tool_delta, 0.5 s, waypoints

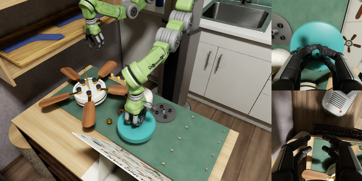R -267 648 1084, 0 100 0, 89 0 -45, 31, tips 18 -24 146, 18 23 146, -18 23 146, -18 -23 146. L -15 686 530, 0 100 0, -54 0 -84, 0, tips 19 6 146, 18 -6 146, -18 -12 146, -18 13 146. Base. Camera 786, -2 69 72, 100 3 0

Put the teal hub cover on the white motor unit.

R500499500500500500501t500500500i500500500m500500500r500500500 L410490429501500436500t499490495i500516492m500516493r500484493 B500500500
